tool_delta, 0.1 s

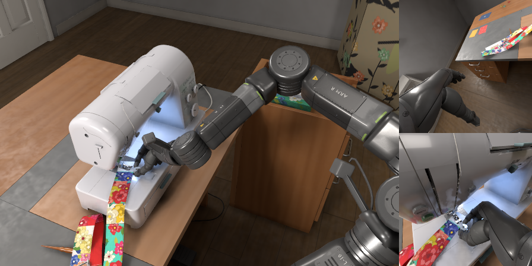R -165 716 669, -59 80 -12, -24 -3 97, 7, tips 16 32 124, 15 63 125, 7 45 64, -10 42 58, -22 41 52. L 153 530 229, 0 100 0, 93 0 36, 96, tips 15 12 123, 21 -106 124, 4 -106 125, -13 -107 122, -28 -104 102. Camera 1563, 0 66 75, 100 -1 0

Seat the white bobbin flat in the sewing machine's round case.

R501499499500500500510t499491500i500507500m500499505r500498503l501499506 L500500500500500500500
